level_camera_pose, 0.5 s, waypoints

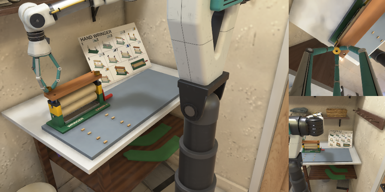R -403 502 972, 0 100 0, 84 0 -54, 21, tips 0 -17 199, 15 7 199, -15 9 199. Base. Camera 706, -1 49 87, 100 3 0
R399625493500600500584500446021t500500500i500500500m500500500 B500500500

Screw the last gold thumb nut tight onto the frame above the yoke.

R399625493500600500477500403007t500512497i489492496m512489495
